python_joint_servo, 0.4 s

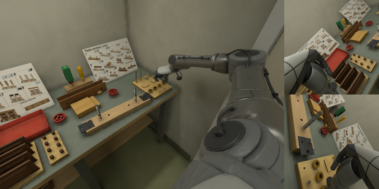R joints 38 84 -55 75 118 -28 -60, 639 -675 924, 26 -22 -94, 81 58 9, 9, tips 17 33 122, 18 69 123, 6 47 80, -11 44 71. L joints 59 78 -50 135 64 -69 55, 574 238 1118, 0 0 -100, -94 34 0, 8, tips 17 -33 123, 18 -68 123, 6 -47 80, -11 -43 71. Torso joints 770. Base. Head -41 40. Camera 119 -57 1478, 58 -50 -65, -65 -76 0
right.servo_j([0.661, 1.475, -0.969, 1.308, 2.063, -0.492, -1.043])
right.gripper.move(0.009)
right.move_thumb(0.017, 0.033, 0.122)
right.move_index(0.018, 0.069, 0.123)
right.move_middle(0.006, 0.047, 0.080)
right.move_ring(-0.011, 0.044, 0.071)
left.servo_j([1.023, 1.353, -0.881, 2.352, 1.116, -1.209, 0.954])
left.gripper.move(0.008)
left.move_thumb(0.017, -0.033, 0.123)
left.move_index(0.018, -0.068, 0.123)
left.move_middle(0.006, -0.047, 0.080)
left.move_ring(-0.011, -0.043, 0.071)
torso.move(0.770)
base.move(0.000, 0.000, 0.000)
head.move(-0.711, 0.701)

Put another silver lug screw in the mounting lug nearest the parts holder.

right.servo_j([0.622, 1.386, -0.973, 1.212, 2.093, -0.452, -1.143])
right.gripper.move(0.008)
right.move_index(0.018, 0.068, 0.123)
right.move_ring(-0.011, 0.043, 0.071)
left.servo_j([1.025, 1.355, -0.880, 2.353, 1.118, -1.210, 0.954])
torso.move(0.769)
base.move(0.000, 0.000, -0.001)
head.move(-0.708, 0.701)
